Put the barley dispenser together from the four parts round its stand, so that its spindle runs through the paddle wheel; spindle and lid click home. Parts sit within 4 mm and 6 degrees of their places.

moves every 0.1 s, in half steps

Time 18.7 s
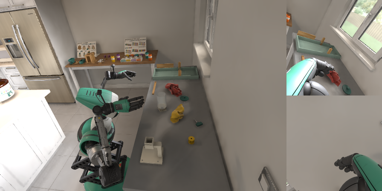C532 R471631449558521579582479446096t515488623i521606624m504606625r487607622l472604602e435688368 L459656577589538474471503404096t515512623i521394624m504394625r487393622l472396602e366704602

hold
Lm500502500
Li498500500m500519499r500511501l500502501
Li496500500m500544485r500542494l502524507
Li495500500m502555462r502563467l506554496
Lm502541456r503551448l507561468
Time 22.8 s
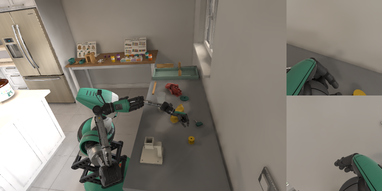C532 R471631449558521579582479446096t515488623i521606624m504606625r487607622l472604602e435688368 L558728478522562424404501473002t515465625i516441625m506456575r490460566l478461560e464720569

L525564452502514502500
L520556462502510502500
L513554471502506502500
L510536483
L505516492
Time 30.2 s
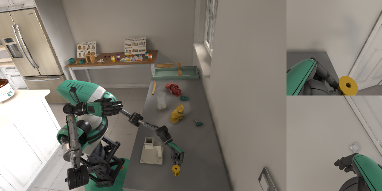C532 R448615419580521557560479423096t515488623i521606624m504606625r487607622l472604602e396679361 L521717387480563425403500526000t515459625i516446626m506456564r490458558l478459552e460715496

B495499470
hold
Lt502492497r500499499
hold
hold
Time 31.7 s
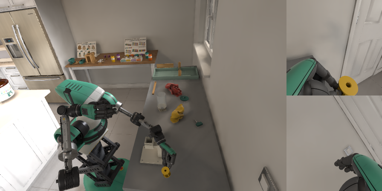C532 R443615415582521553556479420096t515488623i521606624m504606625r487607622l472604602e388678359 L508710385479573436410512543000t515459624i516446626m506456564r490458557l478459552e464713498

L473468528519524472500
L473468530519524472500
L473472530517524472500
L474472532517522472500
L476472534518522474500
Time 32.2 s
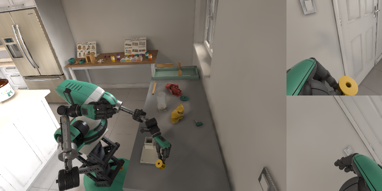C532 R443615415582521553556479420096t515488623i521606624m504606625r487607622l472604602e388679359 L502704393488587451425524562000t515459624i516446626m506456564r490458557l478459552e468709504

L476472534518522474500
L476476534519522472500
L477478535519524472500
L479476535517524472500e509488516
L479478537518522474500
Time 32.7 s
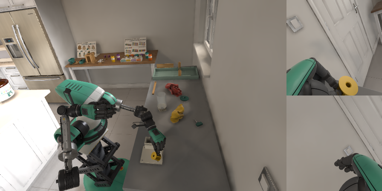C532 R443615415582521553556479420096t515488623i521606624m504606625r487607622l472604602e388679359 L497698403502594467446529579000t515459624i516446626m506456564r490458557l478459552e471705509

L479478537518522474500
L480478539519522472500
L480480541519522472500
L480482541517522472500
L482484540518522474500
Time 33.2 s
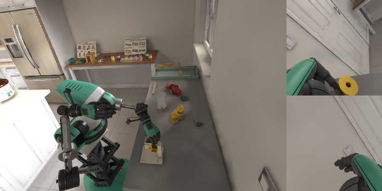C532 R443615415582521553556479420096t515488623i521606624m504606625r487607622l472604602e388678359 L492693413521596480469526591000t515459624i516446626m506456564r490458557l478459552e473701515

L483486542518522474500
L483486542520522474500
L483486542519524472500
L483490542519522472500
L481492543518522474500
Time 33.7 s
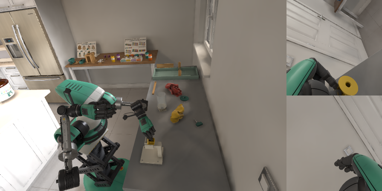C532 R443615415582521553556479420096t515488623i521606624m504606625r487607622l472604602e388679359 L489690424541591489493516598000t515459624i516446626m506456564r490458557l478459552e475697522

L482496540516520475500
L485500537515520477500
L486506533515516479500
L489510528512514482500
L491518521509510487500
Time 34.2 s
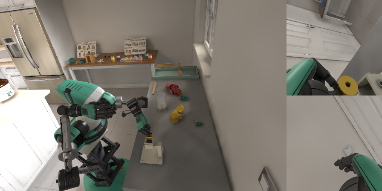C532 R443615415582521553556479420096t515488623i521606624m504606625r487607622l472604602e388679359 L486690433556582492510503599000t515459624i516446626m506456564r490458557l478459552e475696529

L494526516506508492500
L496520509
hold
hold
hold
hold
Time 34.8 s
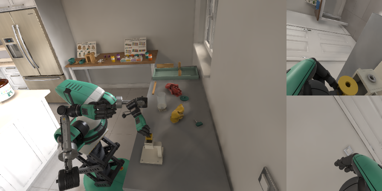C532 R443615415583521553556479420096t515488623i521606624m504606625r487607622l472604602e388678359 L485694435559580492514500599000t515459624i516446626m506456564r490458557l478459552e474698533

L494502502501504498500
L492506500500506494500
L492512500
L496514501
L500514500
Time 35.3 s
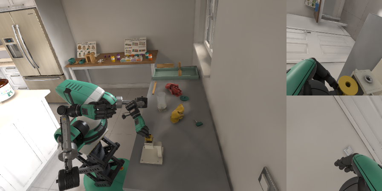C532 R443615415583521553556479420096t515488623i521606624m504606625r487607622l472604602e388678359 L484696435561579490516500599000t515459624i516446626m506456564r490458557l478459552e474699534

L500514500
L500518500
L498520501
L501524502
L501526502
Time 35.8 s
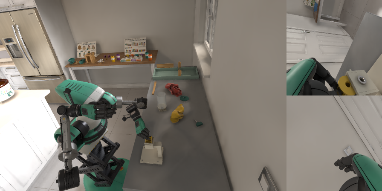C532 R443615415583521553556479420096t515488623i521606624m504606625r487607622l472604602e388678359 L484702435561579490516500599000t515459624i516446626m506456564r490458557l478459552e473701535

L500528500
L498526499
L500524500
L500518500
L500510500
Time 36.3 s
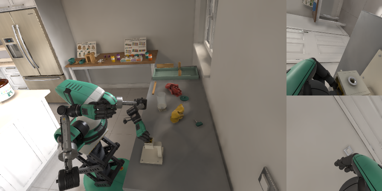C532 R443615415583521553556479420096t515488623i521606624m504606625r487607622l472604602e388678359 L484708435561579490516500599000t515459624i516446626m506456564r490458557l478459552e472705537

hold
hold
L501500502t502494499i501506498
L501502502t500498499i500502499
Lt500501500i500499500
Li500499500
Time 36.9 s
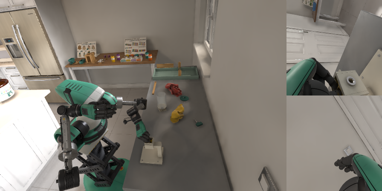C532 R443615415583521553556479420096t515488623i521606624m504606625r487607622l472604602e388678359 L484708435561579490516500599000t515460625i516445626m506456564r490458557l478459552e472705538

L500488500t500502500i500498500
L500472500t500502500i500497500
L498454501t500506500i499494500m500500502r500501501l500500501
L498448501i499495500r500502503
L498444499m500501507r500503504l501502505
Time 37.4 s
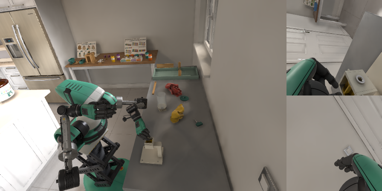C532 R443615415583521553556479420096t515488623i521606624m504606625r487607622l472604602e388678359 L484701435561579490516500599003t515466625i516440626m506456566r490459558l478459553e473702535

L499450498r500501506
L500468500m500499504l500500503
Lm500500502r500499503l500500503
Lm500500502r500500502l500500502
Lm500500502r500500502
Lm500500502l501500501
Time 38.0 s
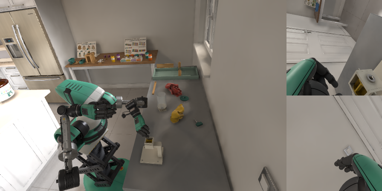C532 R443615415583521553556479420096t515488623i521606624m504606625r487607622l472604602e388678359 L484694435561579490516500599005t515467625i515439626m506456573r490460566l478461559e474698533

L507490504498498501500t500505500i500496500
L523472515496490501500t500511500i500490500e503482510
L540456524497480503500t500515500i500485500
L549446528495470504500t500517500i499483500
L552442529493464506500t500518500i499482500
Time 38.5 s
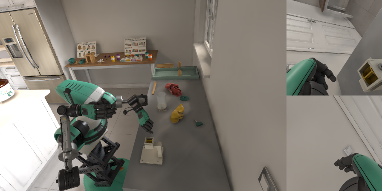C532 R443615415583521553556479420096t515488623i521606624m504606625r487607622l472604602e388678359 L492685440560580497501503600031t515485625i515421626m506457574r490460566l479461559e475694534

L554440531493460506500t500515500i500486500
L557442532493460504500
L559444534493460504500
L562452537493460504500
L566458538493460504500
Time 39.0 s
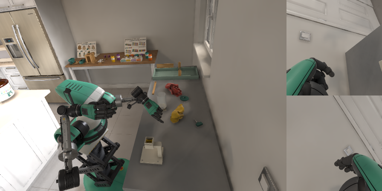C532 R443615415583521553556479420096t515488623i521606624m504606625r487607622l472604602e388678359 L507672449554583512466508594049t515497625i515410626m506457574r490460566l479461559e476685532

L569466541493460504500
L572470542493460506500
L574476542495460505500
L571482541495462504500
L569488539495464504500
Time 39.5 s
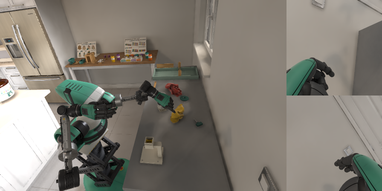C532 R443615415583521553556479420096t515488623i521606624m504606625r487607622l472604602e388678359 L525666460544587524436511576049t515497625i515410626m506457574r490460566l479461559e476680530

L564492538495466504500
L560496535494472502500
L555498533496478501500
L542498526498486501500
L522498513
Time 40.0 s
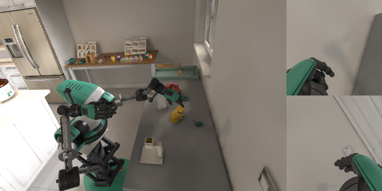C532 R443615415583521553556479420096t515488623i521606624m504606625r487607622l472604602e388678359 L538665468536589529422511562049t515497625i515410626m506457574r490460566l479461559e476677529

hold
hold
hold
hold
hold
B502501500
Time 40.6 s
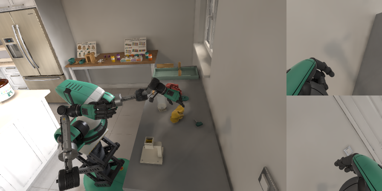C532 R443615415583521553556479420096t515488623i521606624m504606625r487607622l472604602e388678359 L538665468536588529422511562049t515497625i515410626m506457574r490460566l479461559e476677529

B507503500
B516506499
B524510499
B530512500
B533514500
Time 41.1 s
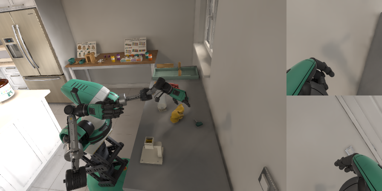C532 R454615415583521552556479420096t515488623i521606624m504606625r487607622l472604602e397679359 L550665467536588529422511562049t515497625i515410626m506457574r490460566l479461559e485677529

L501500502 B534514500
B533514499
B529512500
B524510499
B516507500
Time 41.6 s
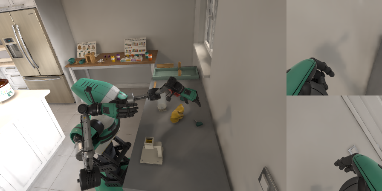C532 R471615414583521552556479420096t515488623i521606624m504606625r487607622l472604602e414678358 L566666466536589529423511562049t515497625i515410626m506457574r490460566l479461559e502677528

hold
hold
hold
hold
hold
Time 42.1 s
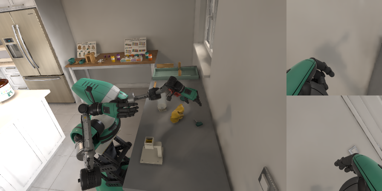C532 R470615414583521552556479420096t515488623i521606624m504606625r487607622l472604602e416678358 L566665466536588529423511562049t515497625i515410626m506457574r490460566l479461559e504677528

hold
hold
hold
L509514518498494501500
L526534534499486502500
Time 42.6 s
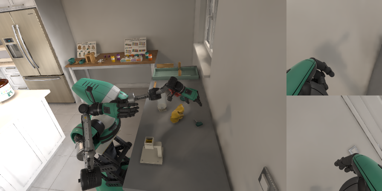C532 R470615414583521552556479420096t515488623i521606624m504606625r487607622l472604602e416678358 L567667468535589530421511560049t515497625i515410626m506457574r490460566l479461559e504678529

L539554551497476503500
L542560553495470504500
L540566555493464504500
L540570553493462506500
L537574552493462506500
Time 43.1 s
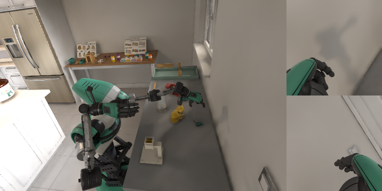C532 R471615414583521552556479420096t515488623i521606624m504606625r487607622l472604602e416678358 L577684482522592533407510535049t515497625i515410626m506457574r490460566l479461559e503685534

L536576548495462505500
L533580545495462504500
L530584541495462504500
L527586538493464504500e499524502
L526586534493464504500e499520496
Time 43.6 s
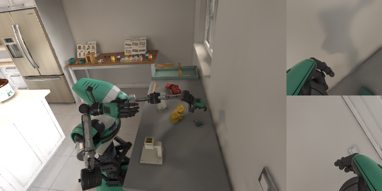C532 R471615414583521552556479420096t515488623i521606624m504606625r487607622l472604602e416678358 L584705492507594533400507503049t515497625i515410626m506457574r490460566l479461559e503692535

L526586532495464504500
L523586529495464505500
L520582526495466505500
L517576522495468504500
L513566517494472502500
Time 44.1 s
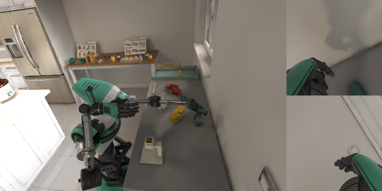C532 R471615414583521552556479420096t515488623i521606624m504606625r487607622l472604602e416678358 L589725499494596528404502473049t515497625i515410626m506457574r490460566l479461559e502697531

L510560514496476501500
L507554509499484502500
L504546505499490502500
L501528502498494501500
hold
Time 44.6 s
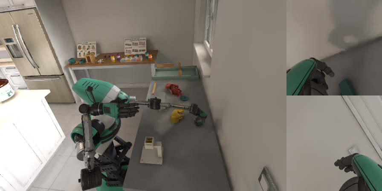C532 R471615414583521552556479420096t515488623i521606624m504606625r487607622l472604602e416678358 L590737501489596525408500462049t515497625i515410626m506457574r490460566l479461559e502700527

hold
hold
hold
R500500500 L502518499500502500500i500501500
L502536499t500497500i500503500
L502542499
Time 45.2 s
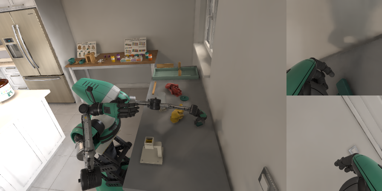C532 R471615414583521552556479420096t515488623i521606624m504606625r487607622l472604602e416679358 L591740501489596525407500462048t515497625i515411626m506457574r490460566l479461559e502702527

L500534500
L500520500t500501500
Lt500497500i500505500m500500498r500500499l500500499
Lt500500499i500501500m499500500r501500500l500501500
Lm500500501r501500500
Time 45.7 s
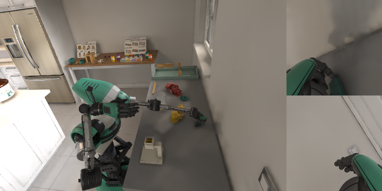C532 R471615414583521552556479420096t515488623i521606624m504606625r487607622l472604602e416678358 L591745500490596525407500463043t515494624i515415626m506457574r490460566l479461559e501703526

Lt500495500i500505500m500500499r500500499l500500499
Lt500495500i500503499m500500501r499500500l500499500
Lt500495500i500504499
Lt500496500i500505500m500500501l500500501
Lt500496500
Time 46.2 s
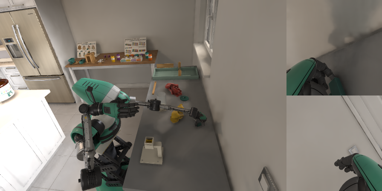C532 R471615414583521552556479420096t515488623i521606624m504606625r487607622l472604602e416679358 L591745500490596525407500463035t515488624i515421625m506457575r490460566l479461559e501703526

Lt500496500i500505500
Lt500496500i500505500
Lt501485498i501515497m500500497r500500498l500500498
Lt502474495i503525494r500500497l501500497
L498490501t502471494i503527493m500500497
L498476501t502469493i503529492m500500497r500500497l501499497
L500458500m500500497r500500497
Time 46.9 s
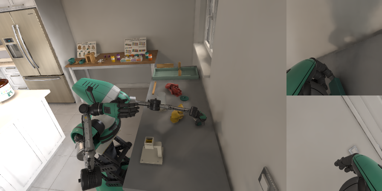C532 R471615414583521552556479420096t515488623i521606624m504606625r487607622l472604602e416679358 L591742501489596525407500462031t515486624i514423625m506456570r490460562l479460556e501703527

L500446500m500500497l500500498
L499452498m500500497r500499497l500500498
L500474500
L500492500502500499500m500500497r500499497l500499498
hold
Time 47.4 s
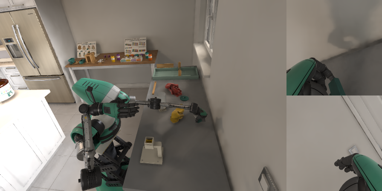C532 R471615414583521552556479420096t515488623i521606624m504606625r487607622l472604602e416679358 L591734500490596526407500463031t515486624i514423625m506456566r490459558l478460553e502700526

Li505529493m500500497r500499498l500499498
L495498497500502500500e502496508
L480484481500508500500
L465468462500514500500t501471493m500499499r500499499l500499499
L445462436500526500500
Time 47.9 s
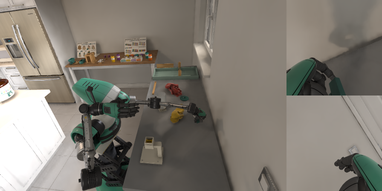C532 R471615414583521552556479420096t515488623i521606624m504606625r487607622l472604602e416679358 L586731495492596527405501469031t514485624i516423625m506456563r490458556l478458551e502700529

L431468424500534500500
L422474414499540502500
L422478414499540502500
L421478412501540502500e499506502
L419480410501540502500e499504496
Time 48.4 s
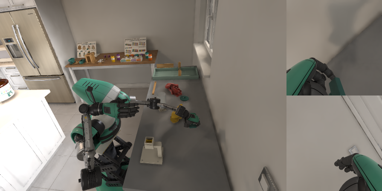C532 R471615414583521552556479420096t515488623i521606624m504606625r487607622l472604602e416679358 L567725474502596528400501503031t514485624i516423625m506455563r490458556l478458551e501704532

L419478410501542502500t504471494r499499500e501502487
L419478410499542502500
L421476412498540501500
L421474412499540502500
L422472414501540502500
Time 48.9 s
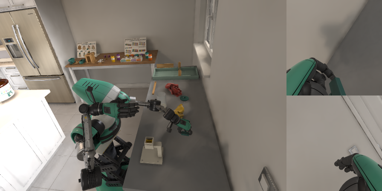C532 R471615414583521552556479420096t515488623i521606624m504606625r487607622l472604602e416679358 L548719452511596526407500537032t515486624i516423625m506455563r489457556l478458551e501704527

L422470414500540500500
L423468416500540500500e501488458
L423466416500540500500e500484454
L423464416499540502500e499482451
L423466416499540502500
